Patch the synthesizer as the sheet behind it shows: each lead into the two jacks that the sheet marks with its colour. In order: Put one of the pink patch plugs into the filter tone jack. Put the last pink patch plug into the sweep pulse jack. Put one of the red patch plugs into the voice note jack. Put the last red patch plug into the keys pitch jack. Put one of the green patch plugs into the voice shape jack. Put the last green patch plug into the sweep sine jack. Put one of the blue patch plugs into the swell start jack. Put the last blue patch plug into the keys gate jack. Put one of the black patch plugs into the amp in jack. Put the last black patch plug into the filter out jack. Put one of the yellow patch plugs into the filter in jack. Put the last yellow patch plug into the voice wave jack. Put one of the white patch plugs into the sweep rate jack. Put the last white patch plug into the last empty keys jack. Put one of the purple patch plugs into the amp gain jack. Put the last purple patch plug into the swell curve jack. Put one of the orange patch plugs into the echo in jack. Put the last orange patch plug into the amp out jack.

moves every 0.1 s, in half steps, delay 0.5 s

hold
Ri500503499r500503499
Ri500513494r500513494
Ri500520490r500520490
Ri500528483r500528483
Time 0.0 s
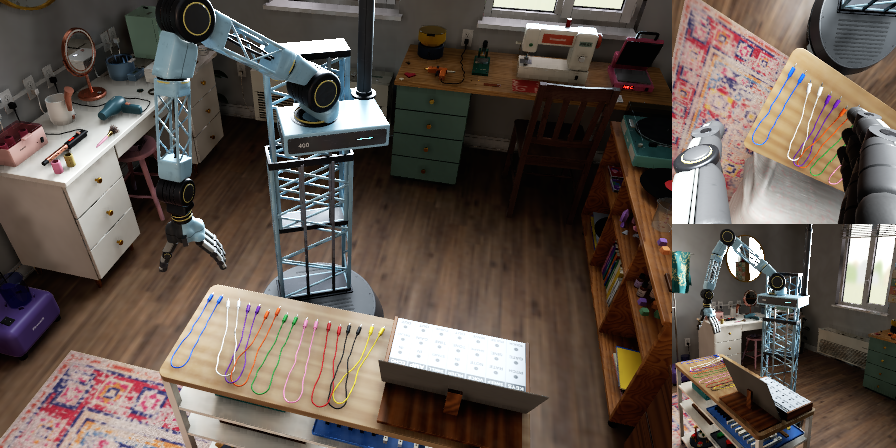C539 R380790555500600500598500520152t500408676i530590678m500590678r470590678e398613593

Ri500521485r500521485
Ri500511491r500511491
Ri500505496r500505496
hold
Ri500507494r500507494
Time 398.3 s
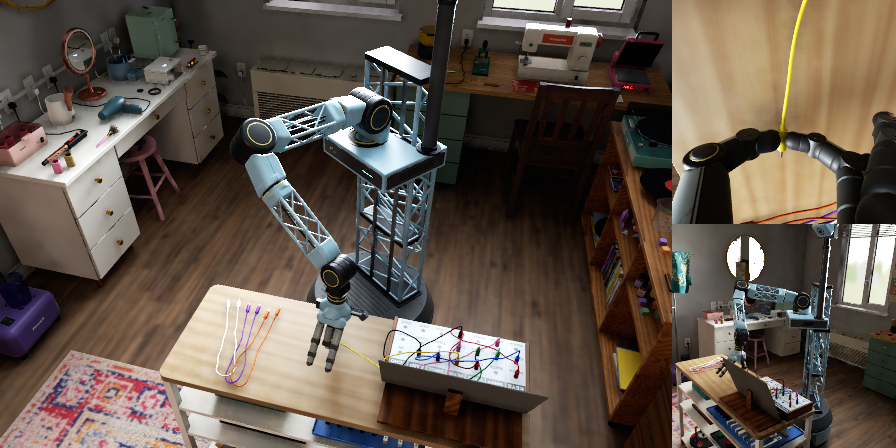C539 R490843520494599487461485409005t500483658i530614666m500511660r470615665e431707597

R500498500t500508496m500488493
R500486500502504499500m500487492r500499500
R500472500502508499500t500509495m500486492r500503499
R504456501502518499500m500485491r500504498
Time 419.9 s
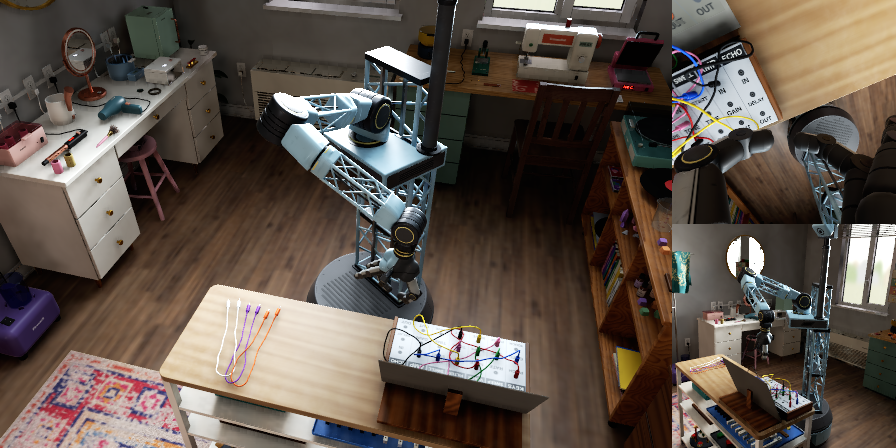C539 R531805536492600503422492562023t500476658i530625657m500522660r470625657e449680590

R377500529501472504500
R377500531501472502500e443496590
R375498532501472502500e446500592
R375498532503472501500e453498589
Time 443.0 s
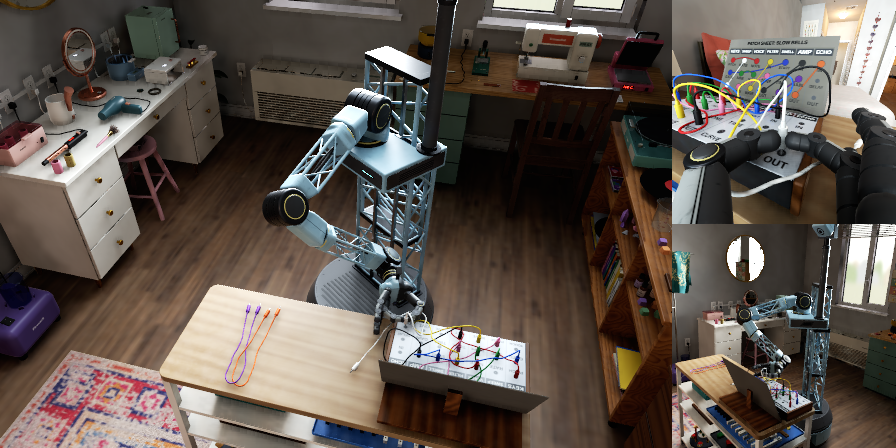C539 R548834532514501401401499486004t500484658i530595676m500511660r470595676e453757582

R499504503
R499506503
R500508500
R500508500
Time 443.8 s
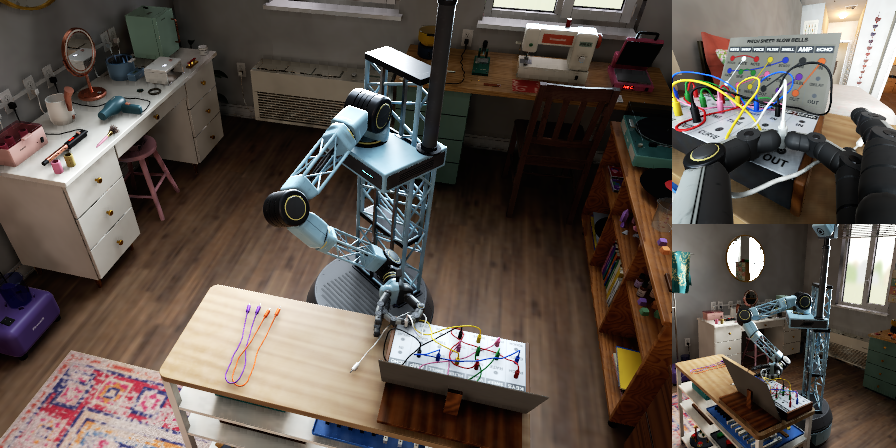C539 R548836531514501401401499486004t500484658i530594676m500511661r470594676e454758582

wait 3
R500502500t500518488i500501500m500472480r500501500
Rt500513491i500508496m500480486r500508496
Rt500502497i500517491m500496495r500517491
Rt500494500i500522487m500508499r500522487
Rt500493501i500520487m500510500r500520487
Rt500492501i500514489m500511501r500514489
Ri500508493m500505501r500508493
Rt500495499m500501500
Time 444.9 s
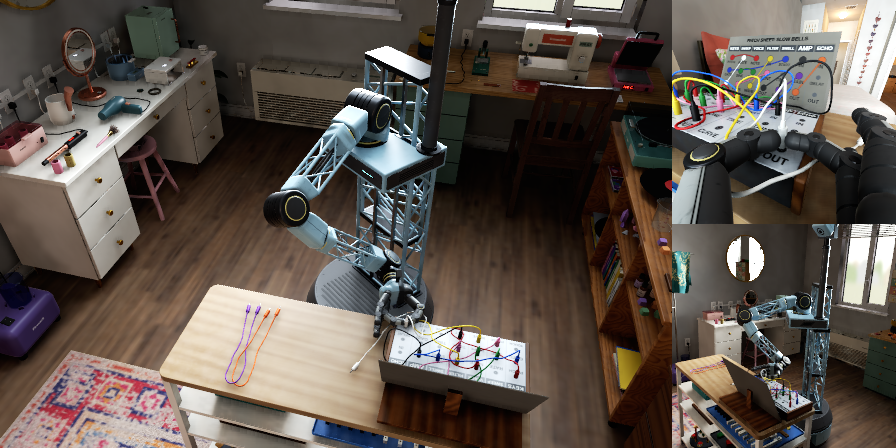C539 R548836531514501401401499486004t500484658i530596676m500511661r470596676e454759582

hold
R500500500503500501500t500497500
R500498500507500502500t500498501
R500498500520500503500t500499501
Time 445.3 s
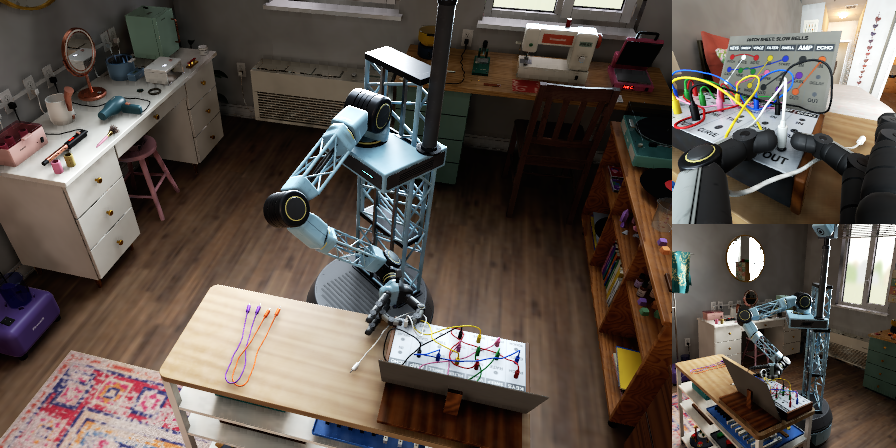C539 R548837531514501401401499486019t500478658i530622660m500521660r470622660e454759582

R499498498532502506500t500500501e485442493
R499496498541502507500t500501501
R501496497545502507500t500502500
R499496498547502507500t500502500
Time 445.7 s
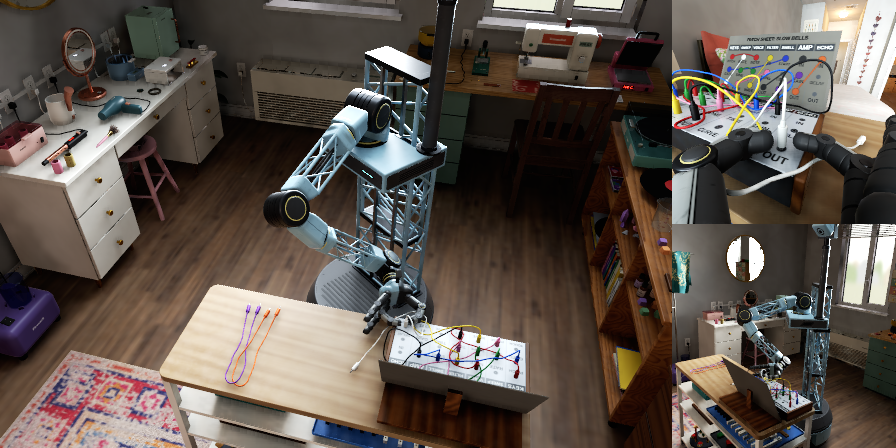C539 R548837531514502401401499486022t500475657i530624657m500521660r470625657e454758582

R499496498548500508500t500502500
R501496497548500508500
R501496497548502508500
R501496497550502508500
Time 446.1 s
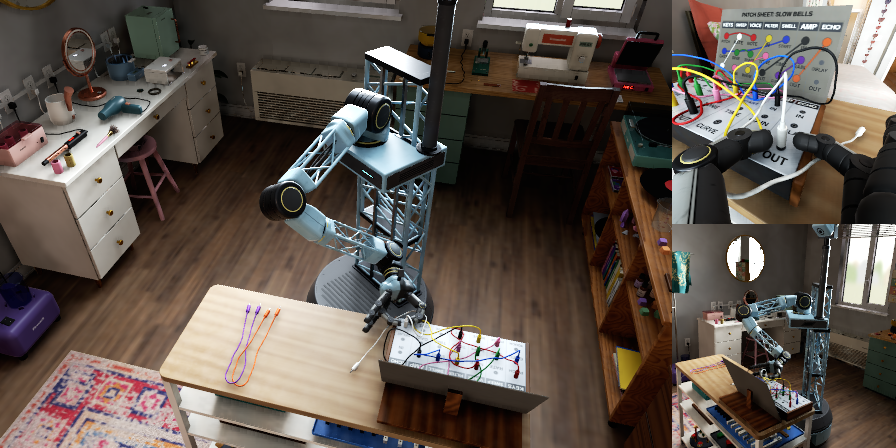C539 R548837531513526404401499487023t500475658i530625657m500521660r470625657e450744581

R499496498550502508500
R499496498548500508500
R499498498546500509500
R499496496541500509500
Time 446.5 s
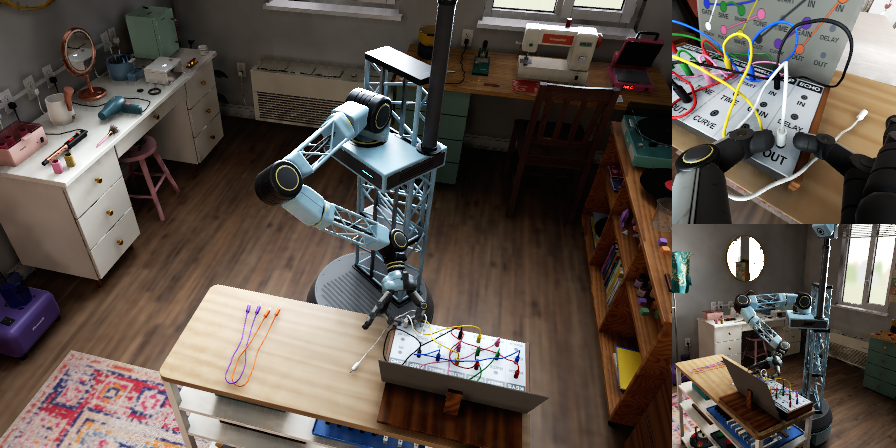C539 R548837531510553416401498487021t500477658i530625657m500521660r470625657e450729579

R500496494539500507500
R500496494537502508500e555436489
R500496494537502508500e533470492
R499498496537500508500e509504495
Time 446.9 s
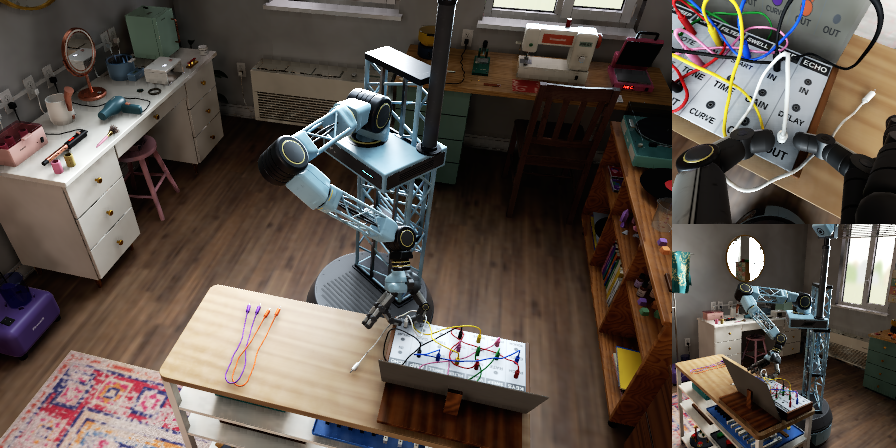C539 R548837531505579439401497488020t500477658i530625657m500521660r470625657e456708576

R497500497537500508500e504520492
R497500497537500508500
R499500498532500506500
R500500500522500503500
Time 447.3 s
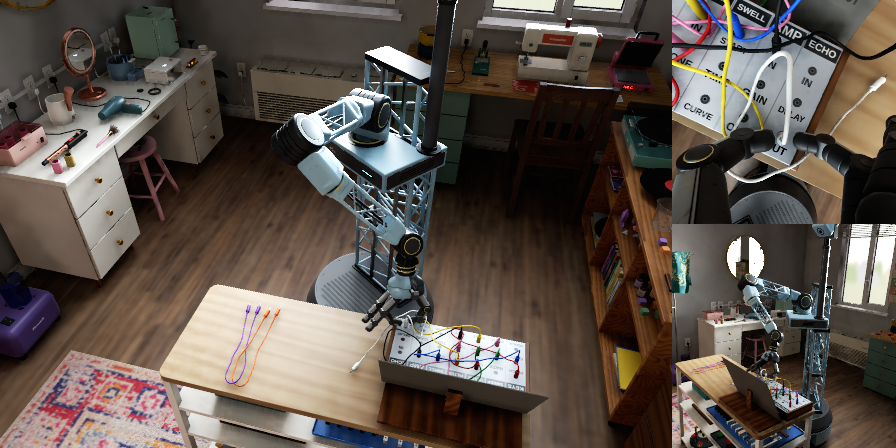C539 R548837531500594466401495487020t500477658i530625657m500521660r470625657e469690574

R498500501511500502500
hold
hold
hold
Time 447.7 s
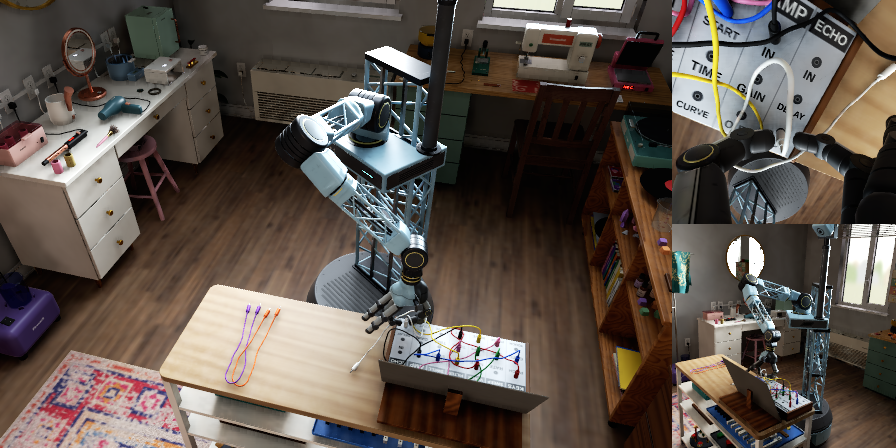C539 R548836531495599489401494486020t500477658i530625657m500521660r470625657e470693572

hold
hold
hold
R500498500
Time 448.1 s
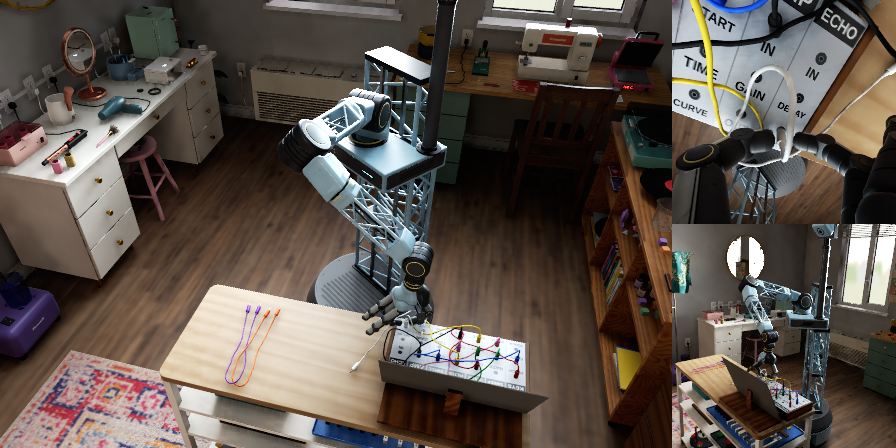C539 R548836531494600499401494485020t500477658i530625657m500521660r470625657e471695571

hold
Rt500501500m500498500
Rt500505500m500495500
hold
Rm500495500
Rt500504500m500495500
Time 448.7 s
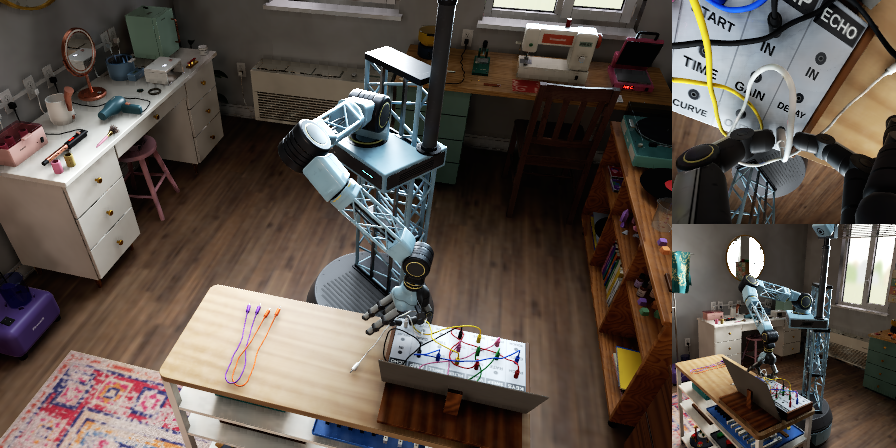C539 R548836531494600499401494485020t500477658i530625657m500521660r470625657e471695571

Rt500498500m500495500
Rt500502498i500499501m500495497r500499501
R501500502t500510494i500494505m500484490r500494505
Rt500518489i500493506m500475482r500493506
Rt500519488i500492506m500472480r500492506
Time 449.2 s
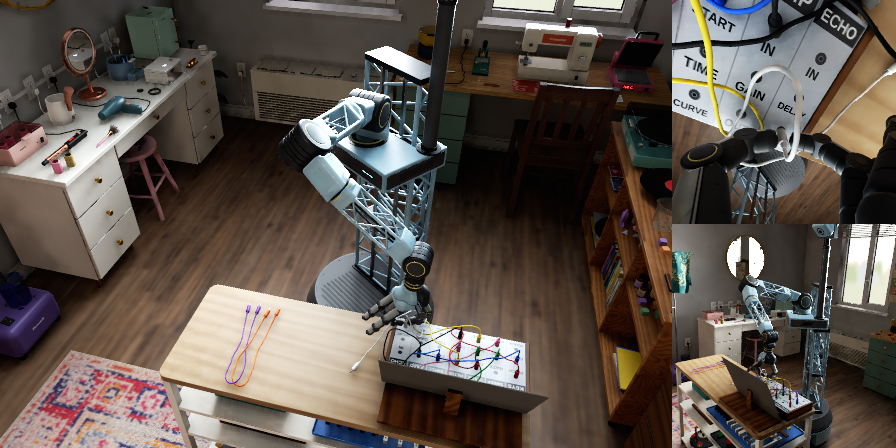C539 R548836531494600499401494485012t500481658i530625657m500516660r470625657e471695571

Rt500520488i500492506m500471480r500492506
R500494500t500520487i500492506r500492506
R500492500i500492505r500492505
R498486501i500492505r500492505
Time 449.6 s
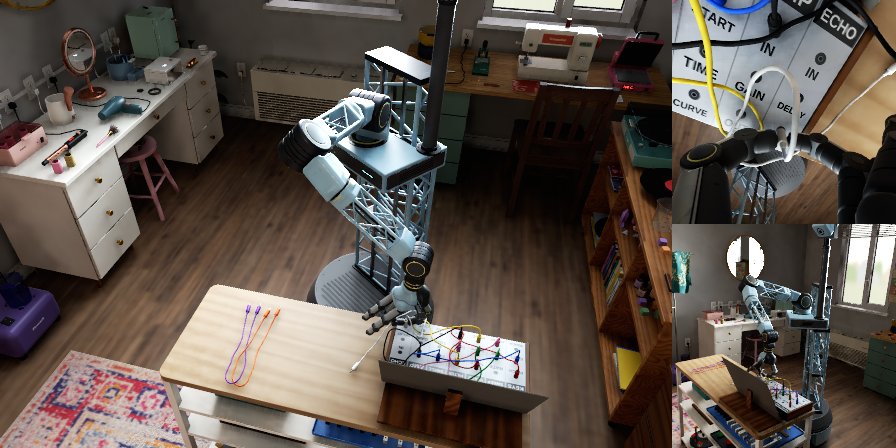C539 R548836531494600499401494485006t500482657i530621660m500512659r470621660e471695571

R498480501i500492505r500492505
R500480500i500492505r500492505
R500478500i500492505r500492505
R500460500
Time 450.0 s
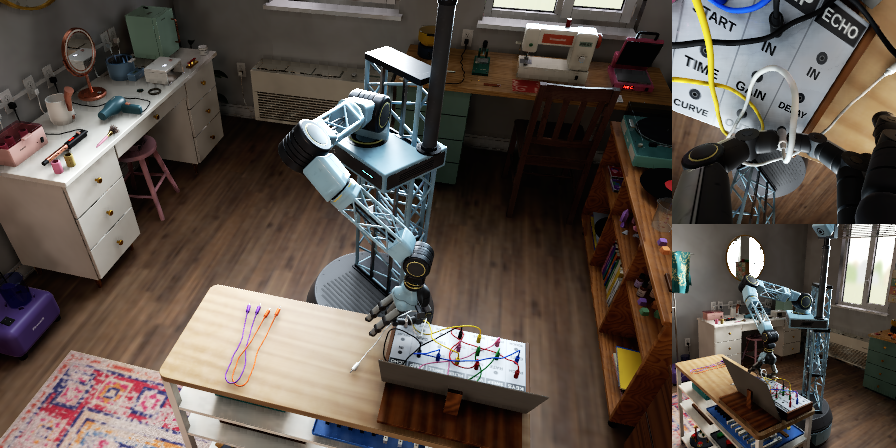C539 R548836531494600499401494485005t500483658i530613666m500512659r470613666e471695571

R500436500
R500418500
R503414497
R517426490
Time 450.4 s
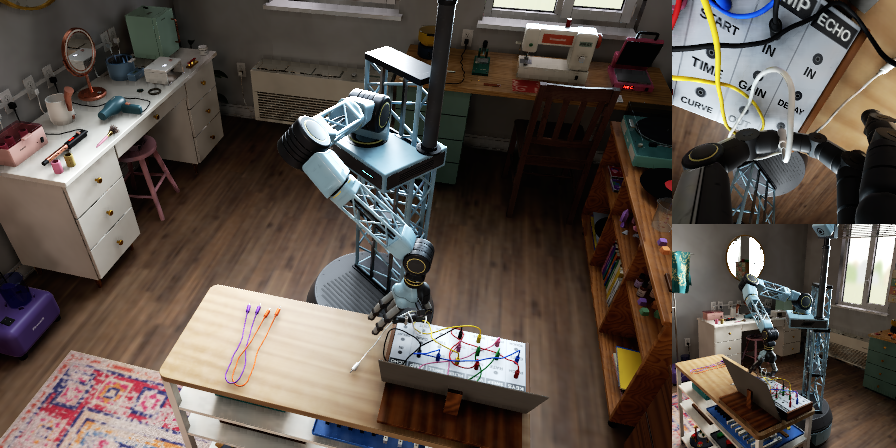C539 R548833531494600499401494485005t500483658i530603672m500512659r470603672e471692572

R536442476500498500500
R564466454
R588486437500498500500
R602500430500498500500
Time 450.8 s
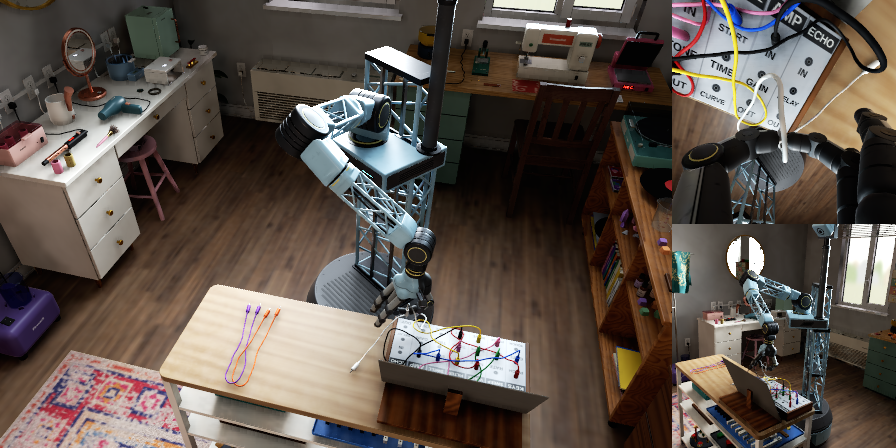C539 R548821531494600499401494485005t500483658i530598675m500512659r470598675e469684576

R603500427498496501500
R602500428
R602500428497498499500
R603500427497498499500
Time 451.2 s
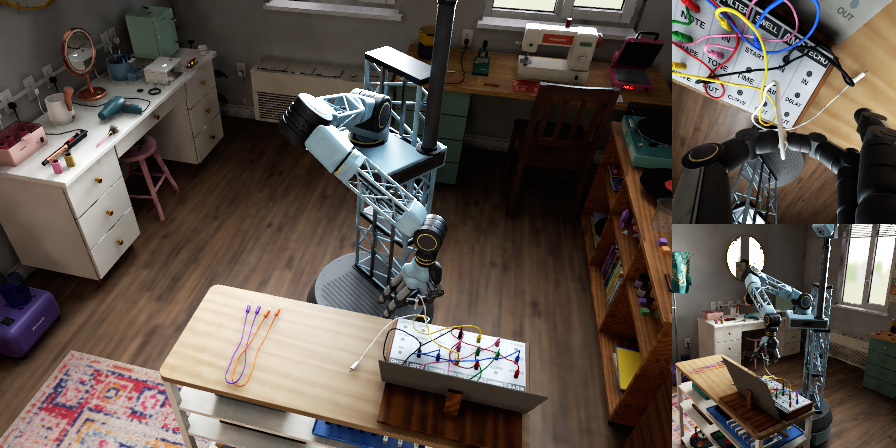C539 R555808526494600499401494484005t500483658i530598676m500512659r470598676e474679575

R603500427497498499500
R602500428496498499500
R595506432496498499500
R573522448
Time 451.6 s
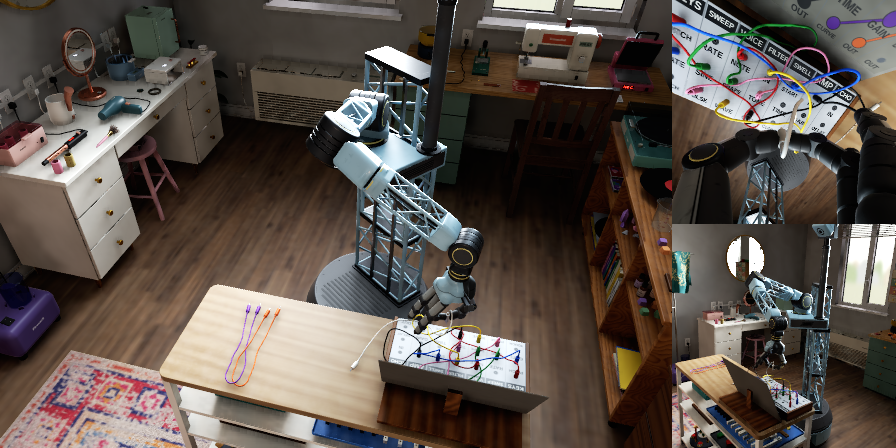C539 R577808510494600499402493482005t500483658i530598676m500512659r470598676e493688566

R549542465
R523562481
R506574492t500521487i500500499m500470478r500500499
R497576499497500499500
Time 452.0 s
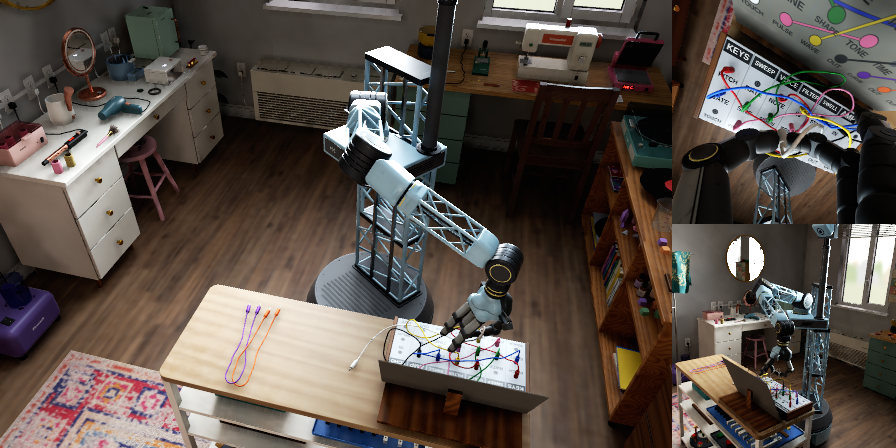C539 R599808494494600499402494481005t500483658i530598676m500512659r470598676e516699559

R498566501i500499500r500499500
R500544500i500497501r500497501
R500524500
hold
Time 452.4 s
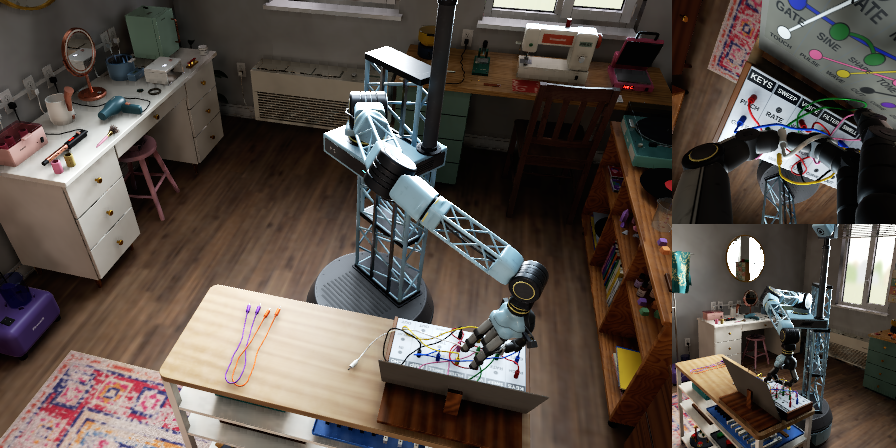C539 R611816486494600498402494480005t500483658i530598676m500512659r470598676e531710558

R498502501
hold
hold
R501494504
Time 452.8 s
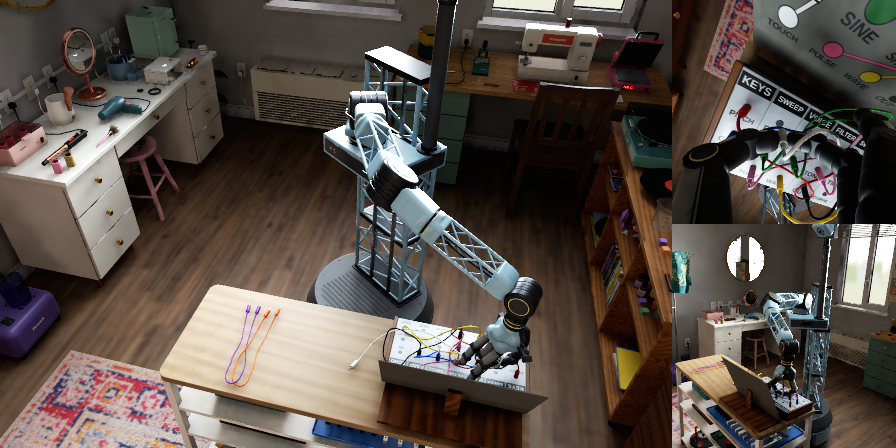C539 R611830486494600498402494480005t500483658i530597675m500512659r470597675e533718557

R502486506
R503474508
R506464511
R508462516
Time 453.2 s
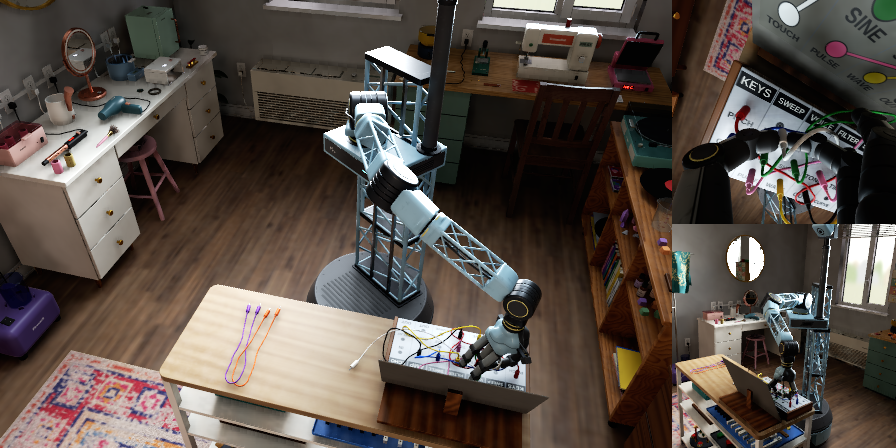C539 R611831486495600497402494480005t500483658i530595676m500512659r470595676e532719557

R510468517
R511480519
R512496521500500500500
R508516516
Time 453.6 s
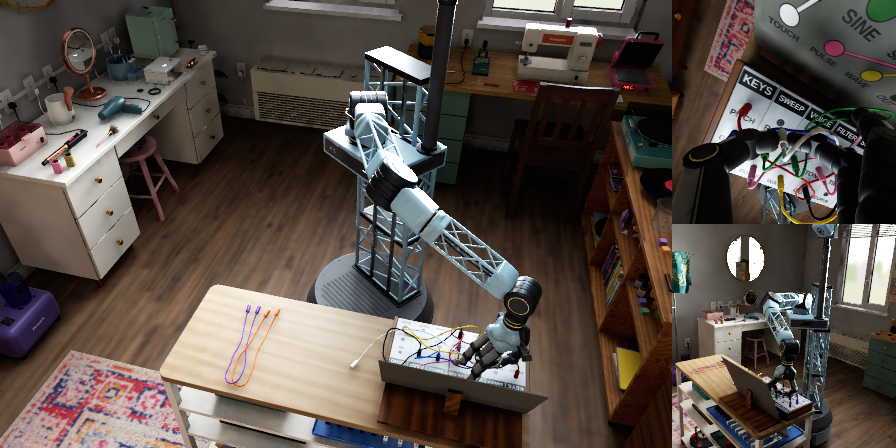C539 R611827487494600497402494480005t500483658i530595676m500512659r470595676e531715557

R504530505
R499538498
R495536493
R488526485
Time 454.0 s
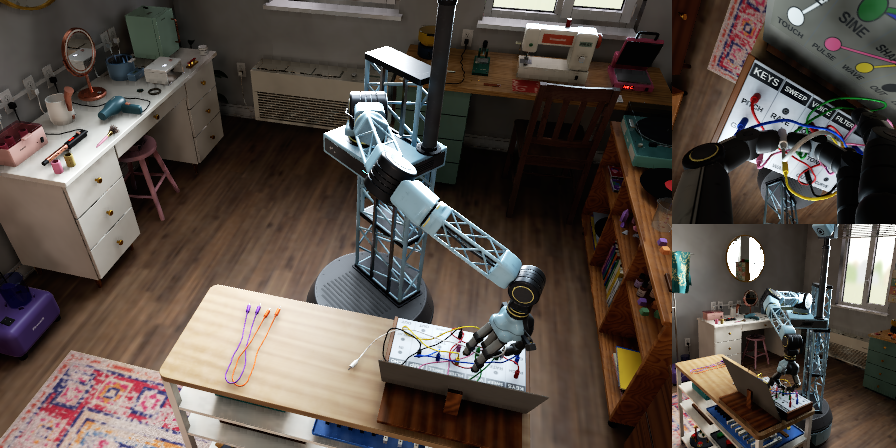C539 R613822490494600497402494480005t500483658i530595676m500512659r470595676e531712558

R484518478
R484510478
R488504485
R492498490
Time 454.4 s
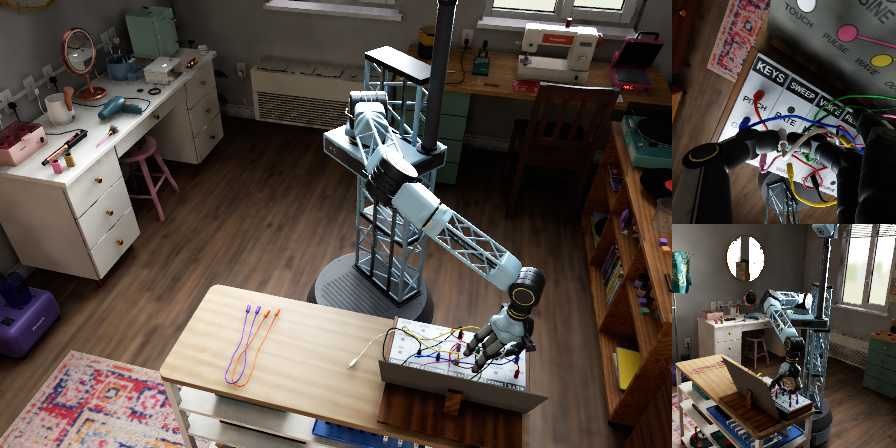C539 R614827492494600497402494480005t500483658i530595676m500512659r470595676e532714557

hold
hold
hold
hold
